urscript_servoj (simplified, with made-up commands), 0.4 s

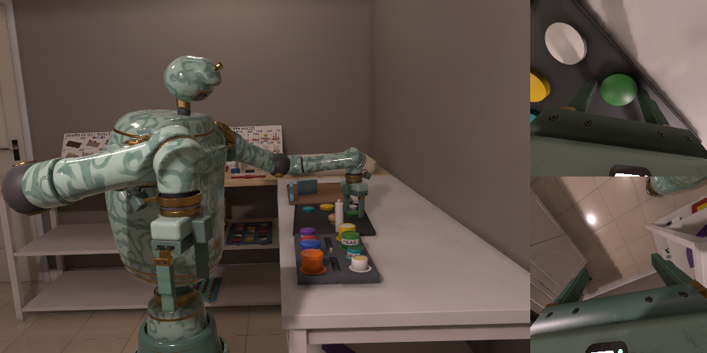R joints 97 98 -77 102 136 -125 48, 341 -563 193, 1 0 -100, -1 100 0, 110. L joints 50 54 -27 65 97 -119 -102, 504 541 17, 0 0 -100, 69 -72 0, 74. Torso joints 308. Base. Camera 655 -1161 490, -28 94 -19, 96 28 -4
right: servoj([1.6963, 1.7157, -1.3520, 1.7875, 2.3803, -2.1874, 0.8368])
right: rq_move(0)
left: servoj([0.8724, 0.9402, -0.4627, 1.1338, 1.7011, -2.0761, -1.7754])
left: rq_move(84)
set_torso([0.308])
set_base([0.000, 0.000, 0.0000])

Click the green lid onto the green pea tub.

left: servoj([0.8763, 0.9398, -0.4648, 1.1332, 1.7034, -2.0813, -1.7717])
left: rq_move(144)
